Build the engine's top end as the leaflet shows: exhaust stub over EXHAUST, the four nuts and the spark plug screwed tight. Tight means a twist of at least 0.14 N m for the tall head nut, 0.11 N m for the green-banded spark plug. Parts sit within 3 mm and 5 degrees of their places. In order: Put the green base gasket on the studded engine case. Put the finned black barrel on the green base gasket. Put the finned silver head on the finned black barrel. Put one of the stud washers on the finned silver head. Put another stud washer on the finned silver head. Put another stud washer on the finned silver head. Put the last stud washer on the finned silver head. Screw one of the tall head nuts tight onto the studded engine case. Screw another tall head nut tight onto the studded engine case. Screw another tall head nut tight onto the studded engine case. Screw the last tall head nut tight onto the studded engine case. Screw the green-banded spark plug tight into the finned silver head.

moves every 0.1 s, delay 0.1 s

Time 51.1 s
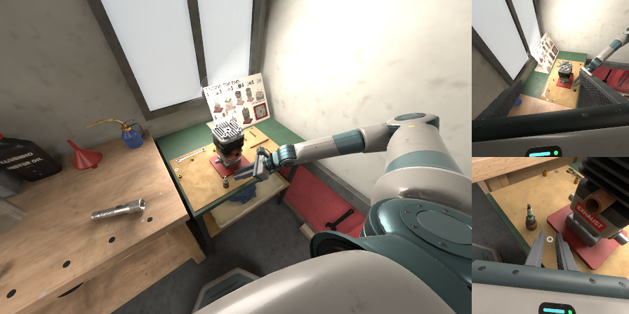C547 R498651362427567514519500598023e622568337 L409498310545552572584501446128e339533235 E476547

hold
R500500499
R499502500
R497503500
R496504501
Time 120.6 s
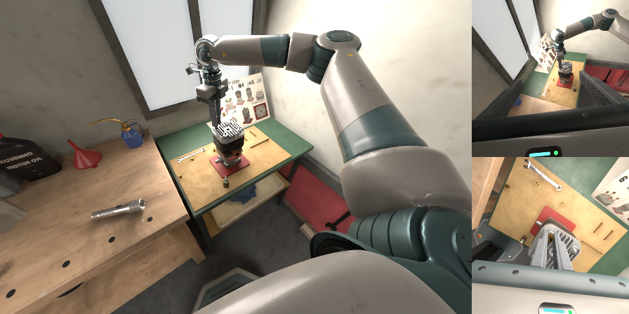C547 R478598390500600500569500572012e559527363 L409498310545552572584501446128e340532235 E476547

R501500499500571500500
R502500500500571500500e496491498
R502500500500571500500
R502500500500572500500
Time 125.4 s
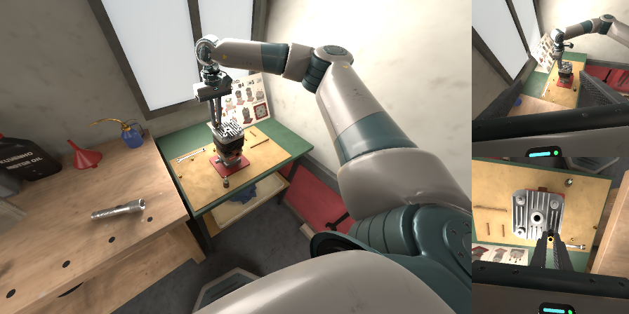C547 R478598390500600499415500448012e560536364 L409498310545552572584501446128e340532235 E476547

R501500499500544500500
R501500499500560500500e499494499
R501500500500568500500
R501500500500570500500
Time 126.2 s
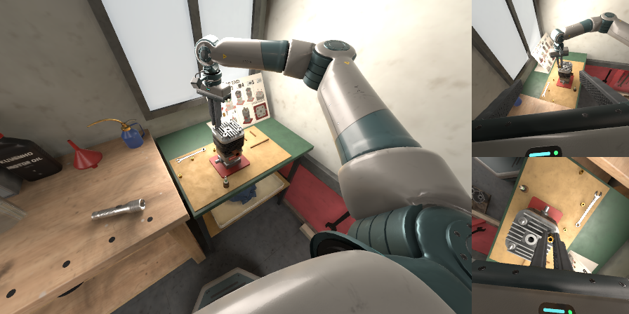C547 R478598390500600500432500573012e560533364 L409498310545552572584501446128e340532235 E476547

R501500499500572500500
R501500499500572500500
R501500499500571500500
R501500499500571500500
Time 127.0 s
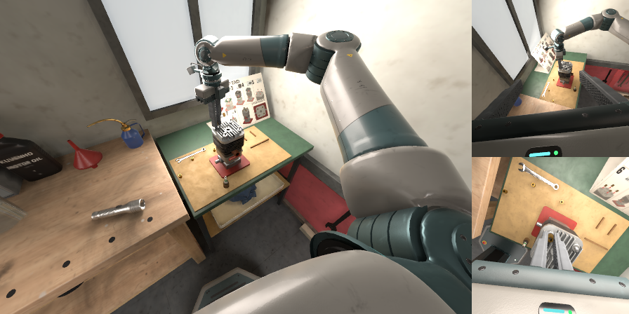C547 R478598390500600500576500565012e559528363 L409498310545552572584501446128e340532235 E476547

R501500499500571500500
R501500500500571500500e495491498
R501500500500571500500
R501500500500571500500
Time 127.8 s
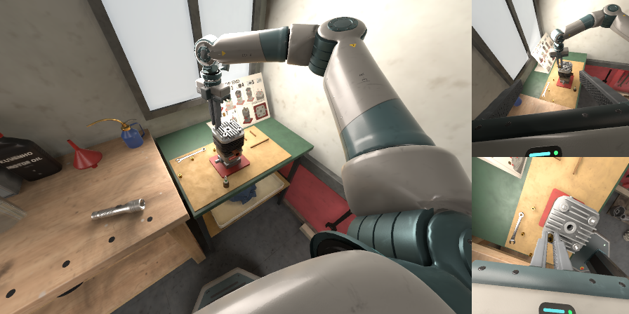C547 R478598390500600500562500421012e558522361 L409498310545552572584501446128e340532235 E476547

R501500499500567500500
R501500499500549500500
R501500499500528500514
R501500499500512500509
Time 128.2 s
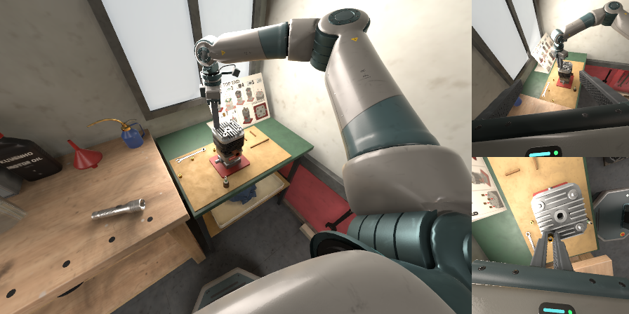C547 R478599390500600500506500400026e558519361 L409498310545552572584501446128e340532235 E476547

R501499500500500500500
R501498500500478500500
R501498499500456500500
R502499499500439500500
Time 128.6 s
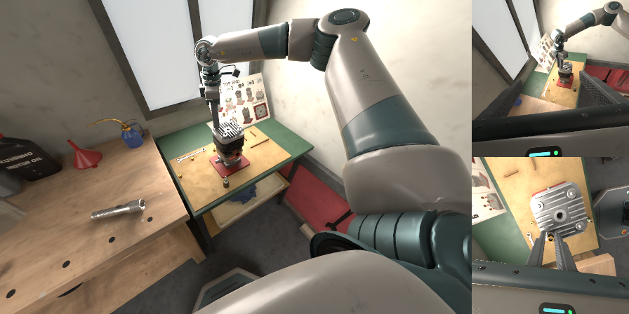C547 R478598390500600500515500401021e558519361 L409498310545552572584501446128e340532235 E476547

R501499499500432500500e499510503
R501500500500430500500
R501499500500429500500
R502499499500429500500
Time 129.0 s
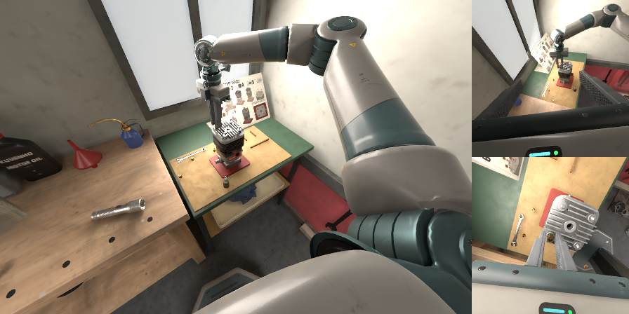C547 R478598390500600500584500446021e558523362 L409498310545552572584501446128e340532235 E476547

R501499499500428500500
R502499499500428500500
R501499499500428500500e499509502
R501500499500429500500
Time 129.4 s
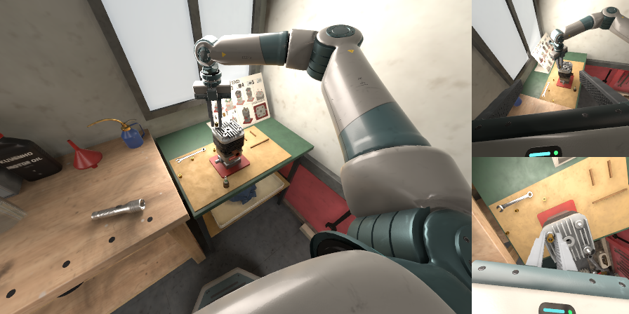C547 R478598390500600500597500524021e559526363 L409498310545552572584501446128e340532235 E476547

R501499499500429500500
R501499499500429500500
R501499499500429500500
R501500499500428500500e498508502
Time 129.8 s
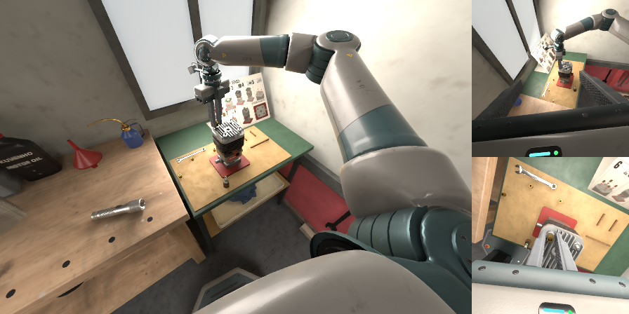C547 R478598390500600500550499587021e559529363 L409498310545552572584501446128e340532235 E476547

R501499500500428500500
R501499499500428500500
R501499499500429500500
R501500499500429500500
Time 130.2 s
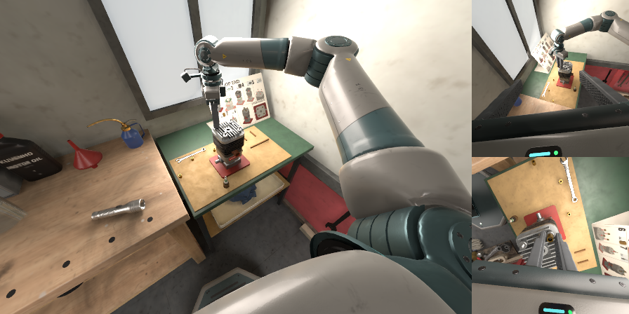C547 R478598390500600501472500596021e560532364 L409498310545552572584501446128e340532235 E476547

R501500500500429500500e498506501
R501499499500429500500
R501499499500429500500
R501499499500428500500
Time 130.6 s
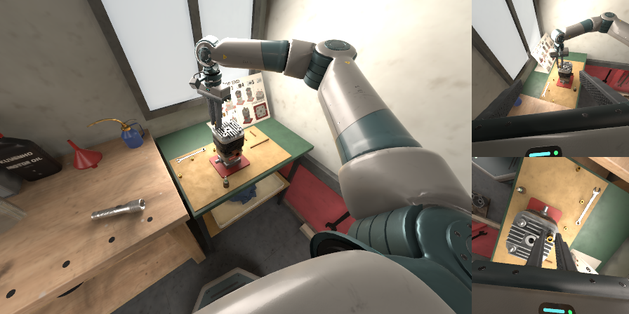C547 R478598390500600500412500547021e560533364 L409498310545552572584501446128e340532235 E476547

R501499499500428500500
R501499499500428500500
R502499499500432499500e496504501
R501499499500451500500
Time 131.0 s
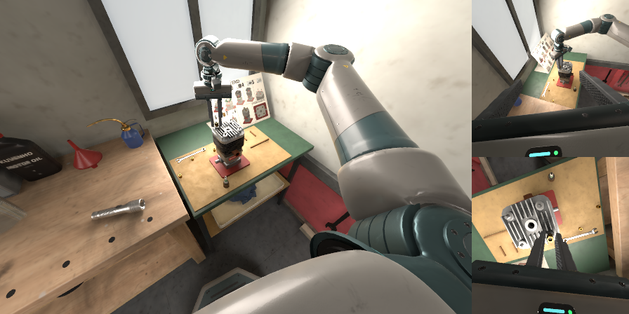C547 R478598390500600500405500469021e560536364 L409498310545552572584501446128e340532235 E476547

hold
R501500499500489500500
hold
hold
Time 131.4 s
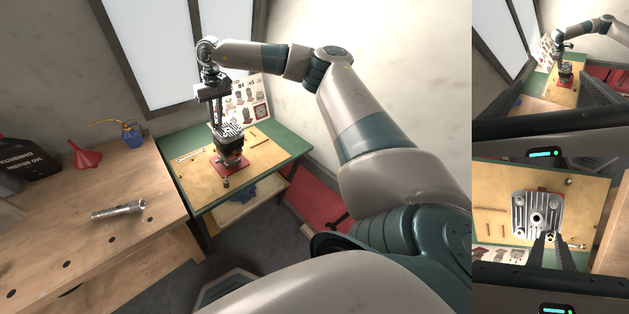C547 R478599390500600500415500447021e560536364 L409498310545552572584501446128e340533235 E476547

hold
hold
R501499499500501500485
R501499499500504500500
R501499499500523500500
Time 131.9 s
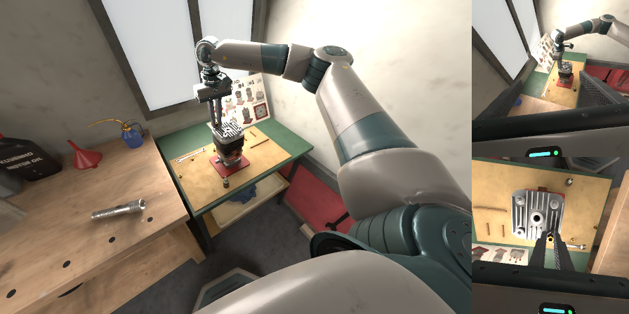C547 R478599390500600500415500448012e560536364 L409498310545552572584501446128e340533235 E476547

R501499499500544500500
R501499499500560500500
R501499500500568500500e498494499
R501499500500570500500
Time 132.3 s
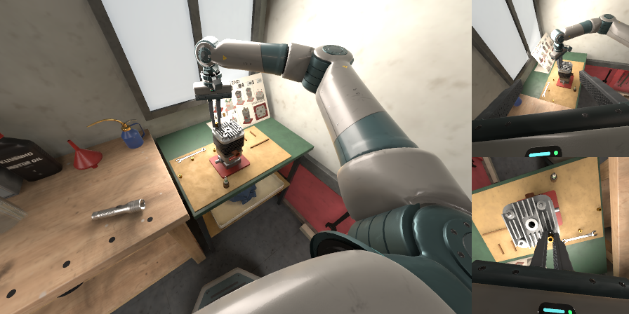C547 R478599390500600500400500502012e560535364 L409498310545552572584501446128e339533235 E476547

R501499500500571500500
R501499499500571500500
R501499499500571500500
R501499499500572500500
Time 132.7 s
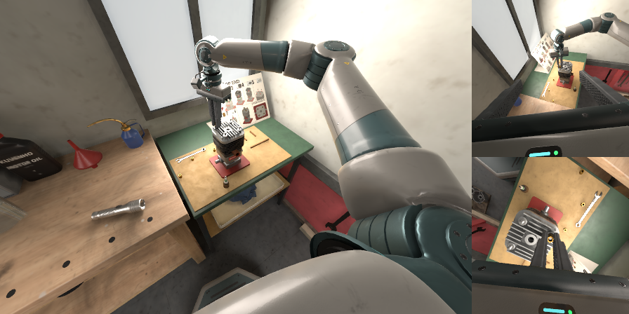C547 R478599390500600500432500573012e560533364 L409498310545552572584501446128e340532235 E476547

R501499499500572500500e497492499
R501499499500572500500
R501499499500571500500
R501499499500571500500
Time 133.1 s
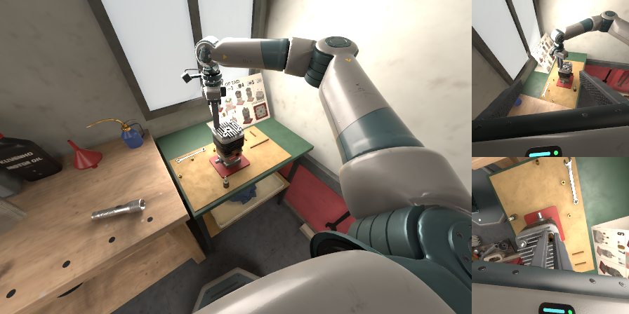C547 R478599390500600500506500600012e560531363 L409498310545552572584501446128e340532235 E476547

R501499499500571500500
R501499499500571500500e495493499
R501499499500571500500
R501499499500572500500
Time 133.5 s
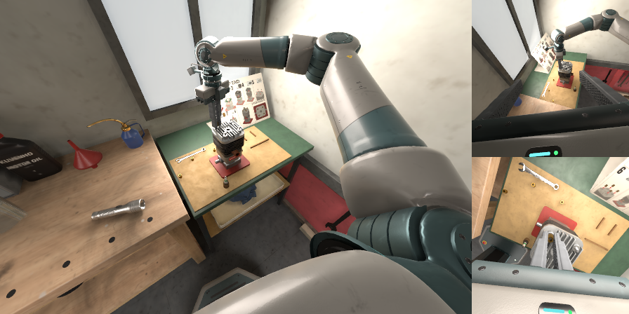C547 R478599390500600500576500565012e559528363 L409498310545552572584501447128e340532235 E476547

R501499499500572500500
R501499499500572500500e495490498
R501499499500571500500
R501499499500571500500
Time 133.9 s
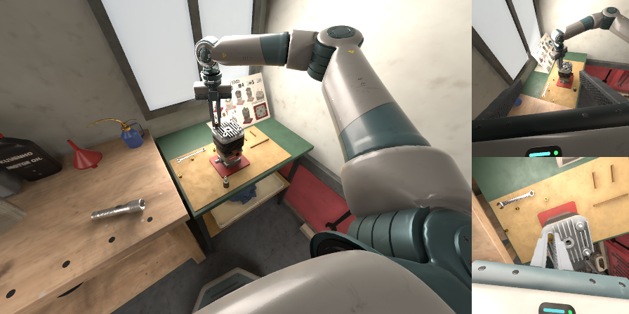C547 R478599390500600500600500500012e559526362 L409498310545552572584501446128e340532235 E476547

R501499499500571500500
R501499499500571500500
R501499499499572500500
R501499499499572500500e494491498
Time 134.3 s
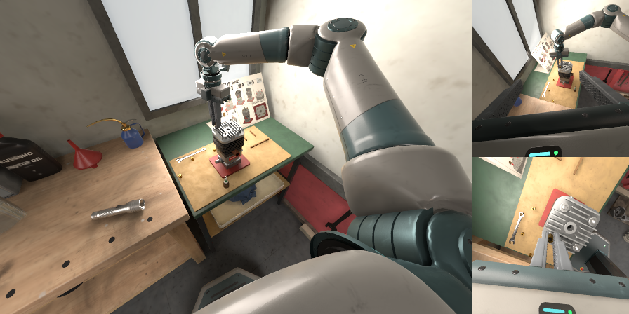C547 R478599390500600500562500422012e558522362 L409498310545552572584501446128e340532235 E476547

R501499499499568500500
R501499499500549500500
R501499499500528500514
R501499499500511500509
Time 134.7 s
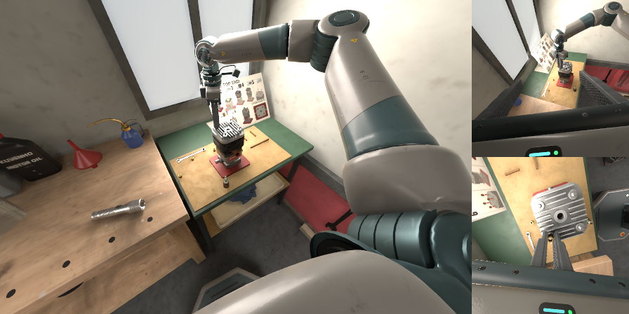C547 R478599390500600500506500400012e558519361 L409498310545552572584501446128e340532235 E476547

R501499499500500500500
R501499499500478500500
R501499499500456500500
R502499499500439500500
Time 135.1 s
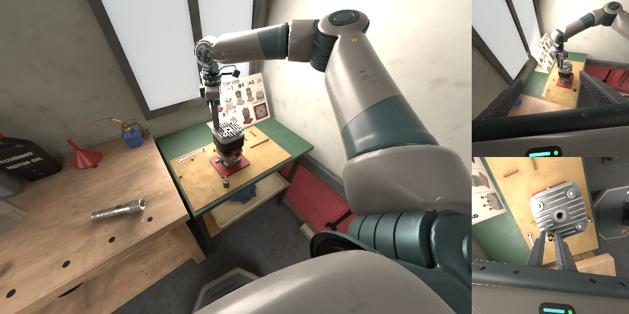C547 R478599390500600500523500403021e558520361 L409498310545552572584501446128e340532235 E476547

R502499500500432500500e499510503
R502500500500430500500
R501499500500429500500
R501500499500429500500
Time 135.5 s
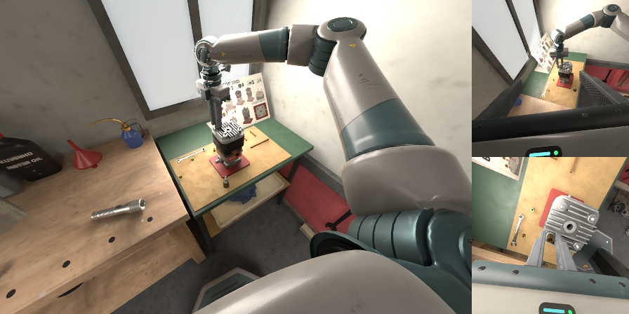C547 R478599390500600500585500447021e558523362 L409498310545552572584501446128e340532235 E476547

R501499499500428500500
R501499499500429500500
R501499499500429500500e499509502
R501500499500429500500
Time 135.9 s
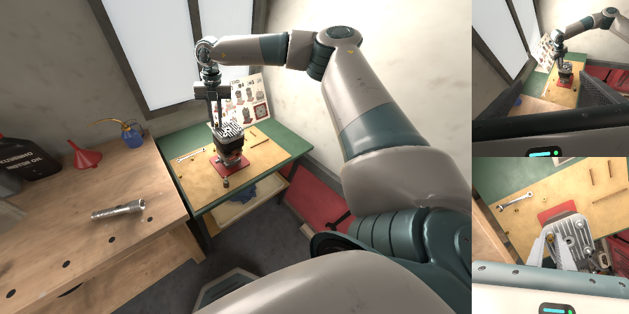C547 R478599390501600500597500524021e559527363 L409498310545552572584501446128e340532235 E476547

R501499499500428500500
R501499499500428501500
R501499499500428501500e499508502
R501500500500429500500
